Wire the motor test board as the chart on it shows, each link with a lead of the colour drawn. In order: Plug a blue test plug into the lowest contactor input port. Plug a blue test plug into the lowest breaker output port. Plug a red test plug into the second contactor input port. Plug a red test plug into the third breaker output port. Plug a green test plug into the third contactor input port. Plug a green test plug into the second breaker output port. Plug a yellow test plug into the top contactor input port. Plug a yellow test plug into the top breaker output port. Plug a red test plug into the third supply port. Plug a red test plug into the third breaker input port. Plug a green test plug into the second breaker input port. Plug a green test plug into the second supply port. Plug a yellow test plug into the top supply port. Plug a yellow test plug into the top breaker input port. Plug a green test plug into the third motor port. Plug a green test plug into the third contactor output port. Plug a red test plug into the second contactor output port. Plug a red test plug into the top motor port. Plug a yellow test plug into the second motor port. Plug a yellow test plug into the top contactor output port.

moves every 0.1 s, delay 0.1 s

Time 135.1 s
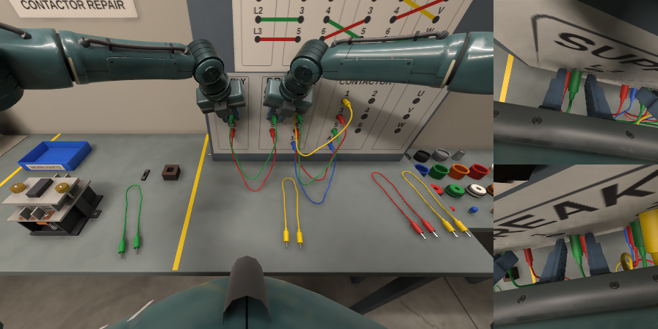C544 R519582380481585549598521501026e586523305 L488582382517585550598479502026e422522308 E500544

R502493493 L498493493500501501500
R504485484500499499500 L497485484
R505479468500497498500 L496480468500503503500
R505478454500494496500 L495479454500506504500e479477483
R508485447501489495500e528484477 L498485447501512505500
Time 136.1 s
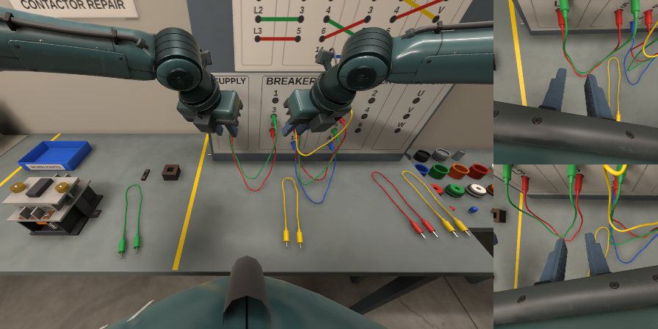C544 R527574348473586544593511535026e608517289 L489574349525586544593490466026e407513298 E500544

R521512469502465497500 L517513468501535503500
R522513470502465497500 L518514470501536503500e496512503
R521513472502465497500 L517515471502536502500e500514505
R520513474502465498500 L517515473502536501500e502517507
R518513476502465499500 L518515475501537501500e503519509
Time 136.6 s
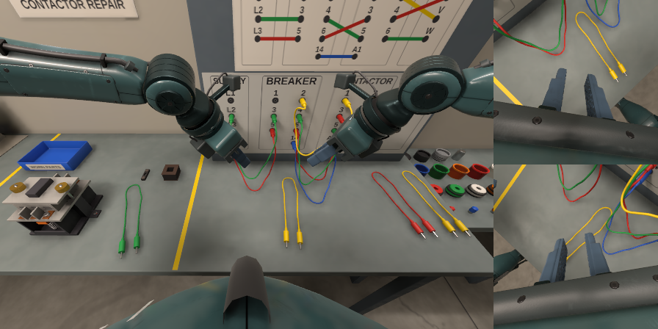C544 R538580332456586525556504583026e623528274 L498580332543587525556497417026e403519299 E500544

R518514477502465499500 L518516476501538501500e508520511
R518513479502466499500 L518516478501537500500e513522513
R517513479502466500500 L517517479501537500500e516524514
R516513480501465500500 L518517480501538500500e521524515
R516513481501466500500 L518518481501538500500e525525515
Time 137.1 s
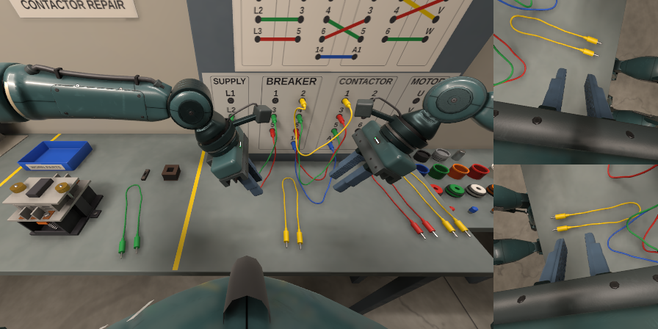C544 R547586320449586498498500600026e628535267 L507588320550587496493499400026e408530305 E500544

R515512483501466499500 L518518482500537500500e528521514
R515513483501467499500 L517518483500537500500
R515514484500467500500 L517518485500537500500
R515515485500467500500 L516520486500537500500
R514516488500467500500e493500514 L515521488500537500500e544517508
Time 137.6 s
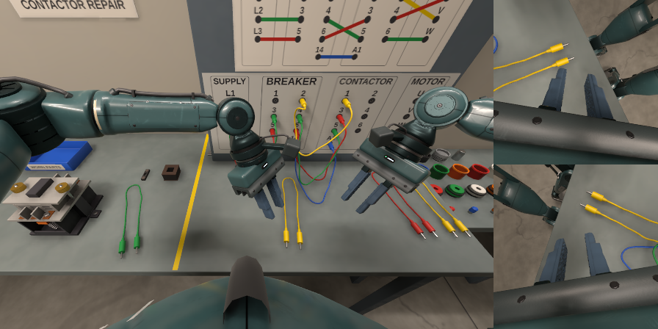C544 R555593311459586471441500581026e627538270 L516598311537587466433499426026e424542312 E500544

R513517489501467499500 L515522489500537500500e548516505
R513520492501467499500 L514524492501537500500e549514502
R512523495500468500500 L512527496501535500500e546516498
R509524500500472500500 L509527501500530500500e543514496
R506523503500477500500 L506525505500525500500
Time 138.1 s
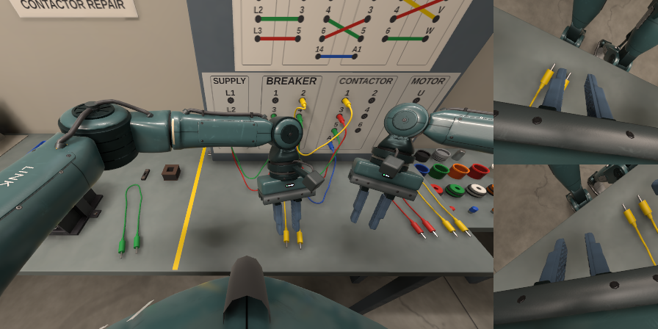C544 R562602306482586453406500535026e623539278 L523610306508587451402500482026e448550314 E500544

R503519505500484500500 L503520506501517500500
R502513505501491500500 L501513505501510500500
R501506503501496500500 L500506503500504500500
hold
hold
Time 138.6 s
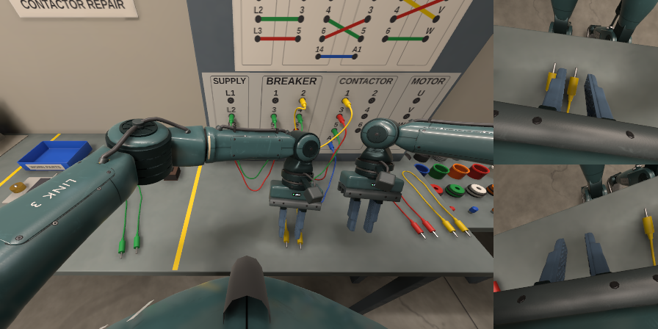C544 R564611308494587450400499510026e618541284 L525619308495586450400500510026e460555311 E500544

L500500500
L500501501
L500503503
L500506504
L500510506501500499500
L500513506
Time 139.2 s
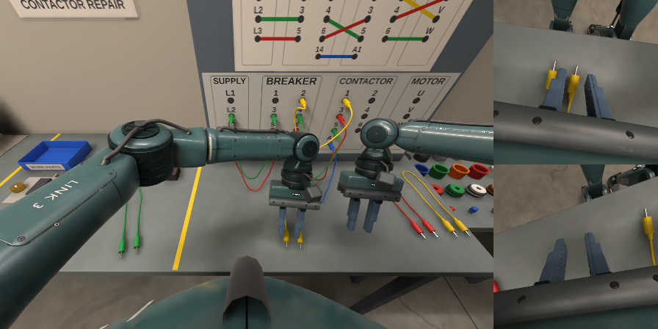C544 R564611308494587450400499510026e618541284 L525620309495586450400500510026e460556311 E500544

L500514504
L500513501
L500509500
L500506500
hold
